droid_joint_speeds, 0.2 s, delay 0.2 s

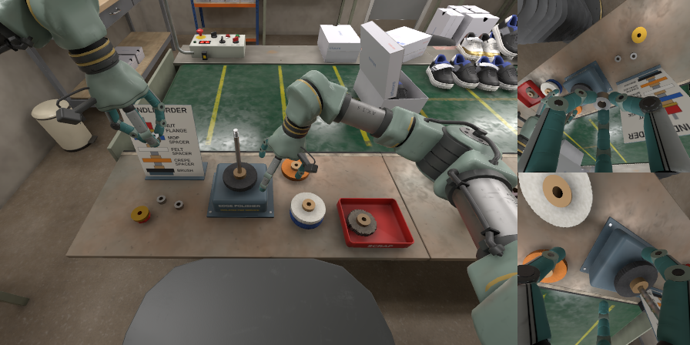R joints 75 25 -75 98 -131 106 126, 502 -44 910, 0 24 -97, 0 97 24, 121, tips 0 -69 146, 59 34 147, -59 34 147. L joints 103 50 -84 107 -111 116 111, 460 224 1073, 0 -16 -99, 0 99 -16, 19, tips 0 17 145, 17 -10 145, -14 -8 144. Torso joints 354. Base. Head 0 50. Camera 104 2 1384, 64 0 -77, 0 -100 0

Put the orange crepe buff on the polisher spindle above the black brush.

[0.16, -0.03, -0.27, -0.71, -0.01, -0.02, -0.61, 0.14, 0.000, 0.000, 0.000, 0.000, 0.000, 0.000, 0.000, 0.000, 0.000, -0.01, -0.65, 0.03, -0.42, -0.05, -0.05, 0.25, 0.97, 0.000, 0.000, 0.000, 0.000, 0.000, 0.000, 0.000, 0.000, 0.000, 0.000, 0.000, 0.000, 0.00, 0.00, 0.00]
